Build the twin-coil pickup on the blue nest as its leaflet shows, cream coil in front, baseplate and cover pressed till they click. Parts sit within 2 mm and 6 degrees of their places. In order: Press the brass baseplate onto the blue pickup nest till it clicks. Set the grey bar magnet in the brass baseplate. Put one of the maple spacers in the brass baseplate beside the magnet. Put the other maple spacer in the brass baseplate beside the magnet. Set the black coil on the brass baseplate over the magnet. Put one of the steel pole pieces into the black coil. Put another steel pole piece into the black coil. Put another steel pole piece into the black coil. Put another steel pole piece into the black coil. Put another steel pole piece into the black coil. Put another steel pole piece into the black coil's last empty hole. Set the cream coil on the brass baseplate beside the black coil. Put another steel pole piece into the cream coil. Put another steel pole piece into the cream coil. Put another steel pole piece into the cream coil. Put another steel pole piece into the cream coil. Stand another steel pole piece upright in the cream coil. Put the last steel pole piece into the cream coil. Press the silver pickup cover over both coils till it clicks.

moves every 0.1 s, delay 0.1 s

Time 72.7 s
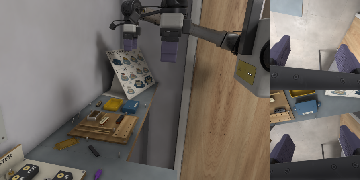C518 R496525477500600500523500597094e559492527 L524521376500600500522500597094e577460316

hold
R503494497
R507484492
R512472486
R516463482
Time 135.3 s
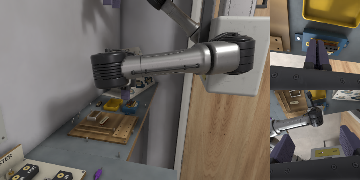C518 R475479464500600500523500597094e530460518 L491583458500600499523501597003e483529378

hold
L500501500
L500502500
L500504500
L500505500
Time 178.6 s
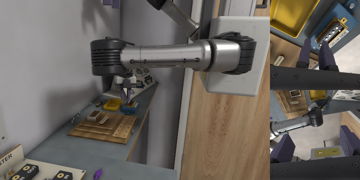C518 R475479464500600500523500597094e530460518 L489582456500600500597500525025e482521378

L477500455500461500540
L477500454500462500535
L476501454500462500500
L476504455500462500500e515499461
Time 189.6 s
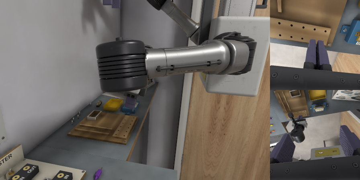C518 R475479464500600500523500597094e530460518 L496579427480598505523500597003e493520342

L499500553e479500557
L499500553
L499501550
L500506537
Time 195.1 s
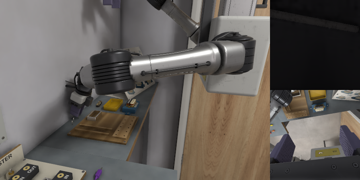C518 R475479464500600500523500597094e530460518 L437592433464593509523500597018e487527358

hold
L500500500500500500482
hold
L500501500
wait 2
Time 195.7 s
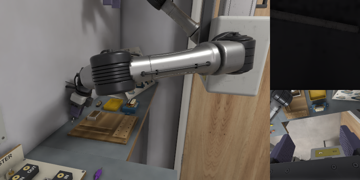C518 R475479464500600500523500597094e530460518 L437592433464593509523500597015e487528358

hold
hold
hold
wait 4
L501488500
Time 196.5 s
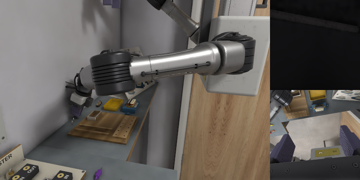C518 R475479464500600500523500597094e530460518 L437593433464593509523500597003e487528358

L504476502e500485496
L513466506e499479498
L525467511
L537476516
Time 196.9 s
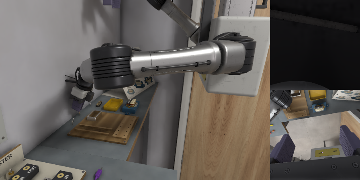C518 R475479464500600500523500597094e530460518 L439585434463593509523500597003e487523357

L545490520
L548498522
L549500522
L548501521e495501517
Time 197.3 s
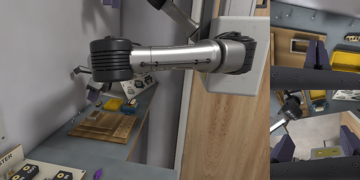C518 R475479464500600500523500597094e530460518 L456578442463593509523500597003e486520359

L549501521e494498521
L548500521
L548500521
L548500522
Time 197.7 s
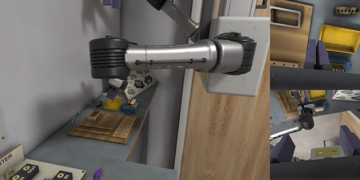C518 R475479464500600500523500597094e530460518 L476578451463593509523500597003e484520367

L546502521
L535507516
L522511509
L509509503
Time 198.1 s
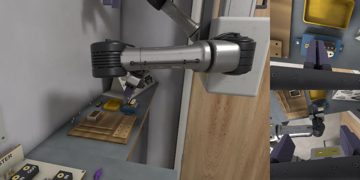C518 R475479464500600500523500597094e530460518 L494579459463593509523500597003e482523379

hold
L500500500
hold
L500500500
L500502500
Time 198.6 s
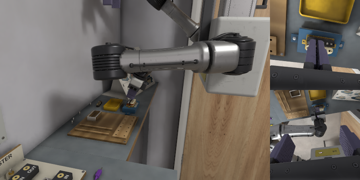C518 R475479464500600500523500597094e530460518 L496581460464593509523500597003e482525381

L500503500501500499500
L500504500
L500505500e500499500
L500504500e500499501
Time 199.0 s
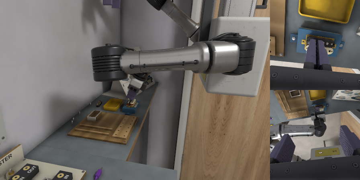C518 R475479464500600500523500597094e530460518 L496582460464593509523499597003e482526381

hold
hold
hold
L500502500
L500504500500500500510
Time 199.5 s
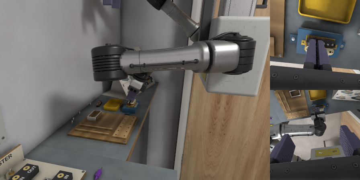C518 R475479464500600500523500597094e530460518 L496583460464593509523499597003e482526381

hold
L500502500
hold
hold
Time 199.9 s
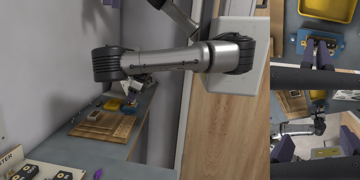C518 R475479464500600500523500597094e530460518 L496584460464593509523499597013e482527381

hold
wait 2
L493495497
L484490492500500500505
L470491484
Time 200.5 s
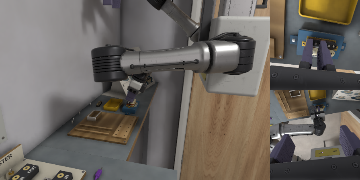C518 R475479464500600500523500597094e530460518 L495583459464593509523499597013e482527380

L459496478
L453500475e506493465
L453500475e507493468
Re500500500 L453500475e507493472
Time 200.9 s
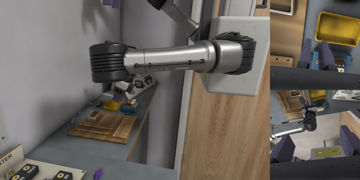C518 R475479464500600500523500597094e530460518 L478582450464593509523499597018e484523368

L453500475
L453501475499500501500
L454499475
L453500476
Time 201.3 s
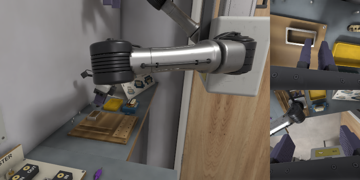C518 R475479464500600500523500597094e530460518 L459582440464593509523500597018e487521357

L453500475
L454502475e503499492
L457506477e501499497
L470514485e500506501
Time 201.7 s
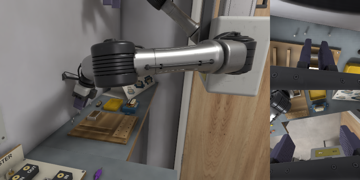C518 R475479464500600500523500597094e530460518 L440583429464593509523500597018e489521353

L484520492e500512502
L495515498e500509502
L499507499e499503502
hold
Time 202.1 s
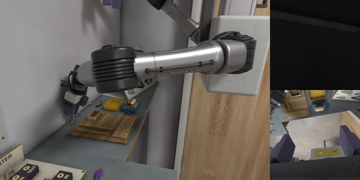C518 R475479464500600500523500597094e530459518 L434589426464593509523500597018e489524353

hold
L501504501
L501508501
L501510501
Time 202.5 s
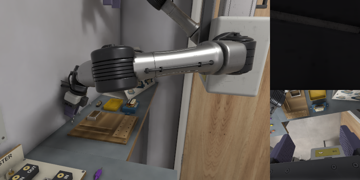C518 R475479464500600500523500597094e530460518 L434590426464593509523500597018e489524353

L500508500500500500482
L500505500
hold
hold
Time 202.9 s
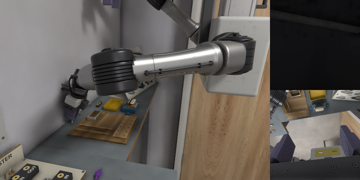C518 R475479464500600500523500597094e530460518 L434592426464593509523500597009e488526354

hold
hold
L501487500
L505473502
